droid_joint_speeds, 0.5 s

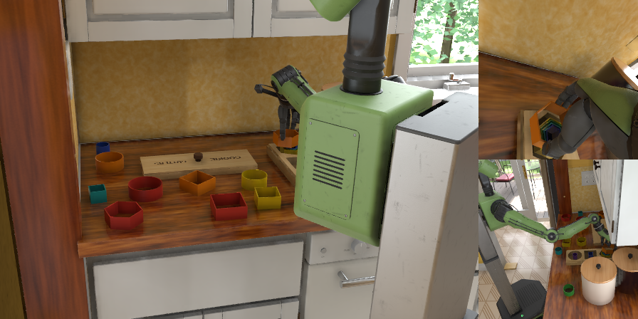R joints 46 39 59 -84 46, 587 -584 89, 0 0 -100, 34 -94 0, 70, tips 16 5 124, 24 89 125, 7 91 125, -10 44 55. Torso joints 750. Base. Camera -361 821 710, 58 -71 -39, -77 -64 2

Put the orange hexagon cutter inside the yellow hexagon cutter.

[0.00, 0.00, 0.00, 0.00, 0.00, 0.42, 0.000, 0.000, 0.000, 0.000, 0.000, 0.000, 0.000, 0.000, 0.000, 0.000, 0.000, 0.000, 0.000, 0.000, 0.000, 0.001]
